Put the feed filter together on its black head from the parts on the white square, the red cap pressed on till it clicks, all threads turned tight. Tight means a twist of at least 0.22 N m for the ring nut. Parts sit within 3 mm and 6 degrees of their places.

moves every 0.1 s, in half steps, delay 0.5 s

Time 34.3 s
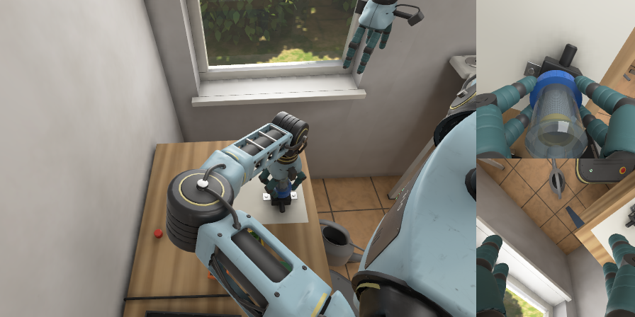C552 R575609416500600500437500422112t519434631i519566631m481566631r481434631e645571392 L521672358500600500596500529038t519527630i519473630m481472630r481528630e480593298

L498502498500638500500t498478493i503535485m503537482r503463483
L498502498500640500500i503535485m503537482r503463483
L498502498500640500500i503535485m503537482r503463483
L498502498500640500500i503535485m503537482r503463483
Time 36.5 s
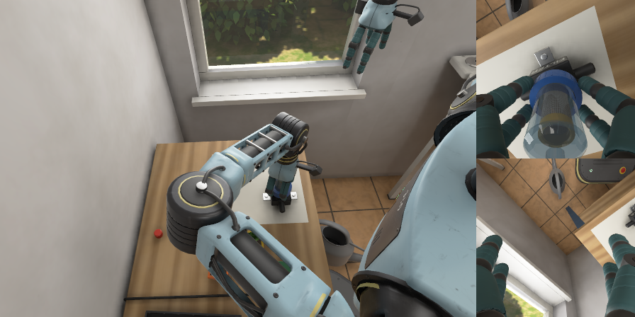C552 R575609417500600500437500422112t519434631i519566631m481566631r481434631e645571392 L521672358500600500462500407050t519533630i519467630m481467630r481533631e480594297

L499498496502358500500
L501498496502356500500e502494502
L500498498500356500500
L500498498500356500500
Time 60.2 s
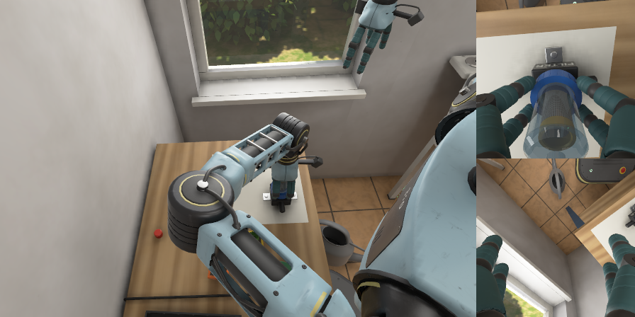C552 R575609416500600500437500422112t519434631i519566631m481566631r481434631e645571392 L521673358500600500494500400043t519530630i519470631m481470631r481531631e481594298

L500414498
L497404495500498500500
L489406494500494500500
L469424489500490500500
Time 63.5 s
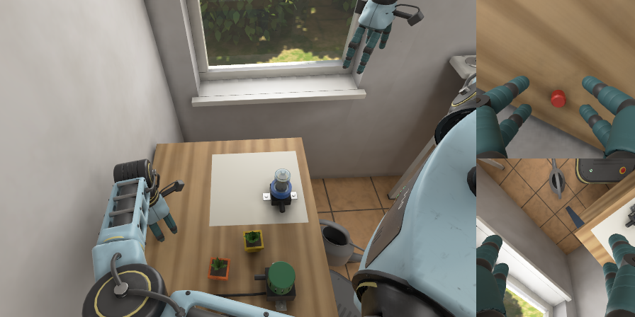C552 R575609416500600500437500422112t519434631i519566631m481566631r481434631e645571392 L440678333500600500557500418056t519536631i519464631m481463631r481537631e463597265

hold
hold
Lm500508500r500492500
Lm500508502r500492502
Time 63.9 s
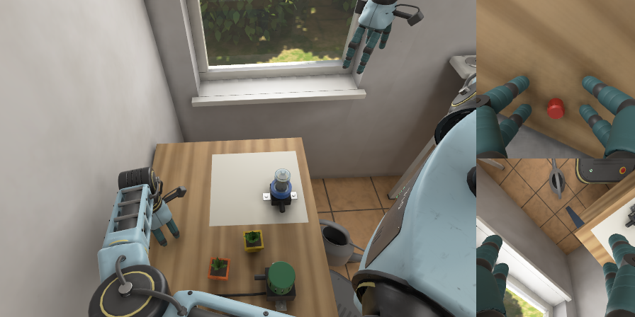C552 R575609416500600500437500422112t519434631i519566631m481566631r481434631e645571392 L440683333500600500557500418056t519536631i519464631m481463631r481537631e463600265

Lm500515498r500485498
Lm500515497r500485497
Lm500515497r500485497
Lm500514496r500486496
Lm500513496r500488496
Lm500514495r500486495
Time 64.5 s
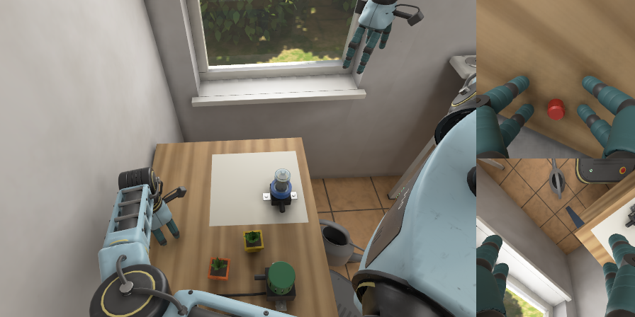C552 R575609416500600500437500422112t519434631i519566631m481566631r481434631e645571392 L440683333500600500557500418056t519536631i519464631m481468631r481532631e463600265

Lr500486495
Lm500513495
hold
hold
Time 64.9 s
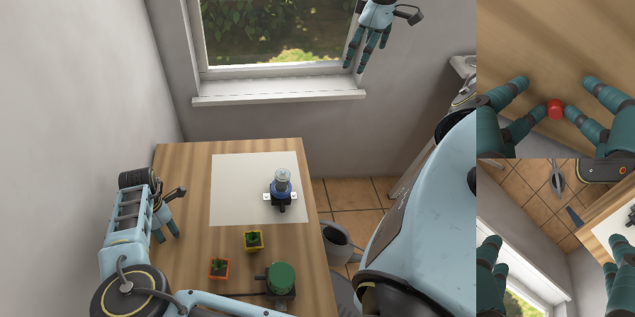C552 R575609416500600500437500422112t519434631i519566631m481566631r481434631e645571392 L440683333500600500557500418056t519536631i519464631m481483629r481517629e463600265

L504486499
L510470500
L527454506
L548448514
L573444522
L593440529
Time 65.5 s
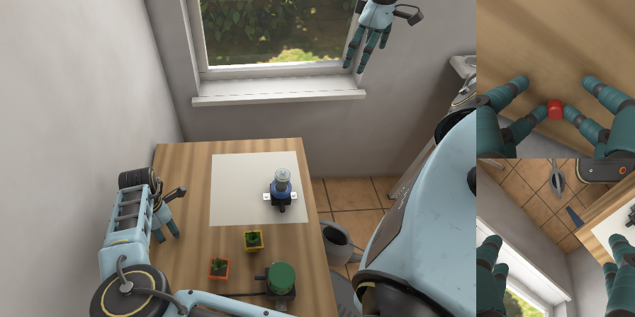C552 R575609416500600500437500422112t519434631i519566631m481566631r481434631e645571392 L440683333500600500557500418056t519536631i519464631m481484629r481516629e463600265

L606438533
L612440534e504468527
Re500498500 L614442536e509466534
L616446537
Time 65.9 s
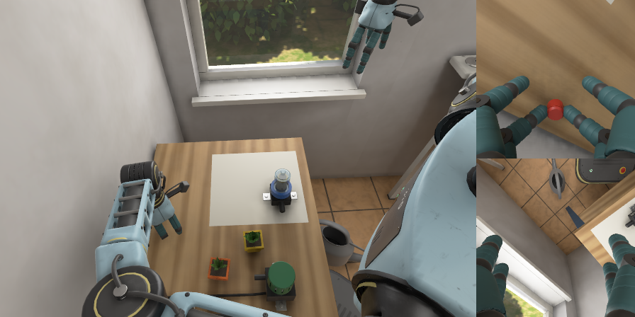C552 R574609416500600500437500422112t519434631i519566631m481566631r481434631e645571392 L444677334500600500557500418056t519536631i519464631m481484629r481516629e462597264

L616448537
L616448537
L616450535
L618452535
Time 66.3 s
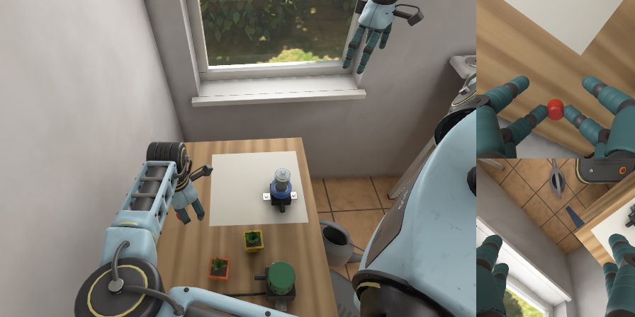C552 R575609416500600500437500422112t519434631i519566631m481566631r481434631e645571392 L460667340499600500557501418056t519536631i519464631m481484629r481516629e462591265

L618456535
L620458537
L620460537500502498500
L620464537
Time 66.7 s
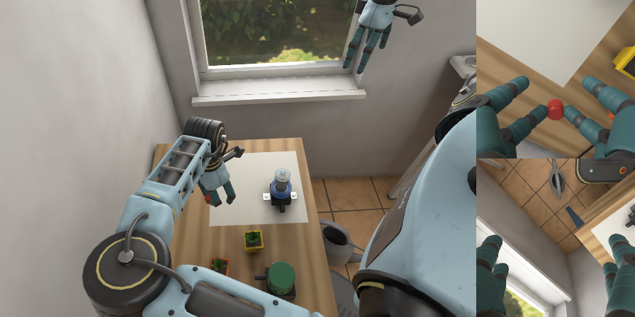C552 R575609417500600500437500422112t519434631i519566631m481566631r481434631e645570392 L479659346499600500557500418056t519536631i519464631m481484629r481516629e465586273

L612474534
L602484531e553488561
L577498523
L552508514
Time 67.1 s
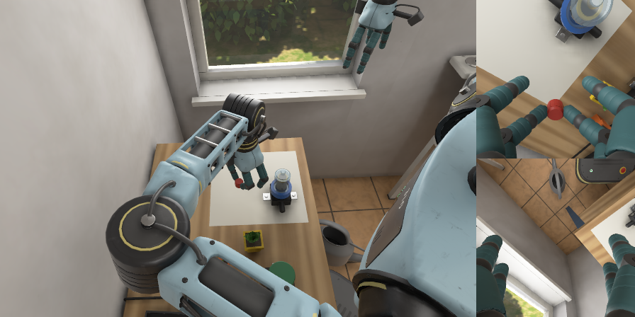C552 R575609416500600500437500422112t519434631i519566631m481566631r481434631e645570392 L499651353499600500557500418056t519536631i519464631m481484629r481516629e470583283

L528518504
L512522500
L502516498
hold
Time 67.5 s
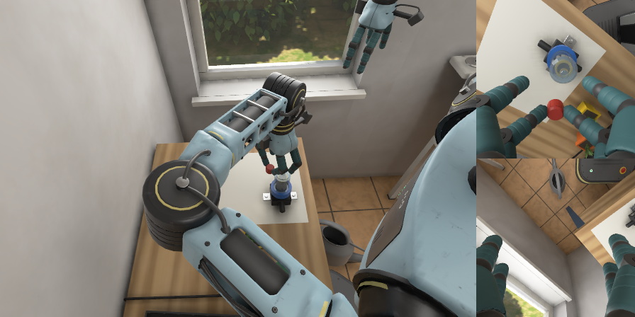C552 R575609417500600500437500422112t519434631i519566631m481566631r481434631e645570392 L518646359500600499557500418056t519536631i519464631m481484629r481516629e478581294

hold
hold
L501500496
L501502496
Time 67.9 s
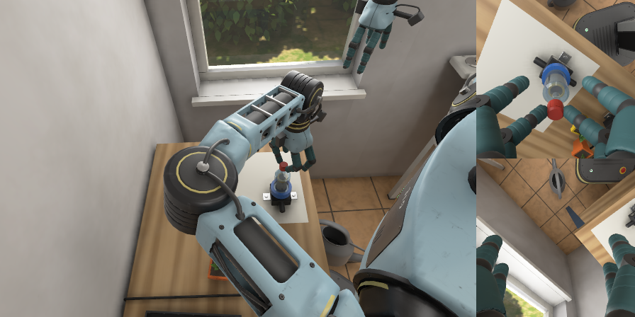C552 R575609416500600500437500422112t519434631i519566631m481566631r481434631e645570392 L525649361500600500557500418056t519536631i519464631m481484629r481516629e482581298

L501506496
L501508496
L501512496
L501512496
L501514496
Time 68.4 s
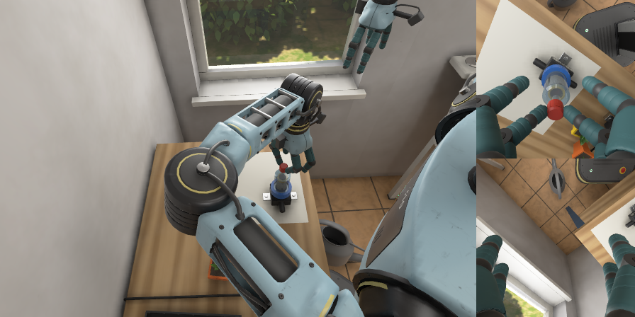C552 R575609416500600500437500422112t519434631i519566631m481566631r481434631e645570392 L525650361500600500557500418056t519536631i519464631m481484629r481516629e482582299

L500514498
L500512498
hold
hold
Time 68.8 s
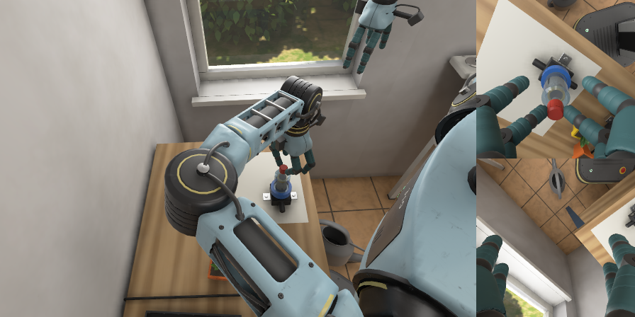C552 R575609416500600500437500422112t519434631i519566631m481566631r481434631e645570392 L525651361500600500557500418056t519536631i519464631m481484629r481516629e482583299

hold
L500500498502498502500t500495500i500505501m500495503r500505503
L500500498502496502500t500490500
Lt500495500i500505500m500495502r500505502
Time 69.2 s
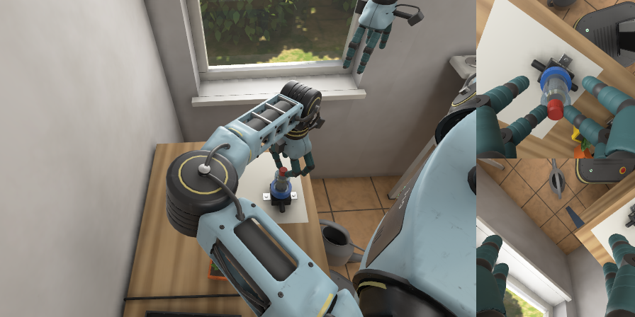C552 R575609416500600500437500422112t519434631i519566631m481566631r481434631e645570392 L525654361500600500557500418056t519536631i519464631m481484629r481516629e482584299

L498498498500494500500t500495500i500505500
L498498498500494500500t500497500i500505500m500499500r500501500
L498496498500494500500t500499500i500501500m500496500r500504500
L500490498500496500500t500498500i500503500m500495500r500505500
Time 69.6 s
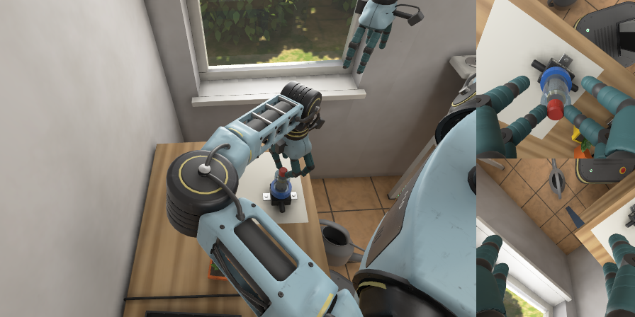C552 R575609416500600500437500422112t519434631i519566631m481566631r481434631e645570392 L525654361500600500557500418052t519534631i519466631m481483630r481518630e482584299

L501480496m500495500
L501472496
L501470496
L501478496
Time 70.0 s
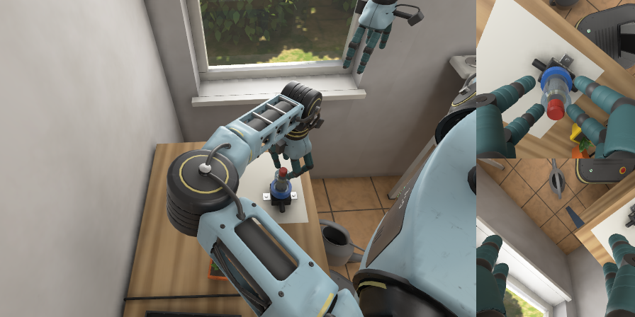C552 R575609416500600500437500422112t519434631i519566631m481566631r481434631e645570392 L525654361499600500560500420040t519527631i519471631m481479631r481521631e482584299

hold
hold
hold
hold
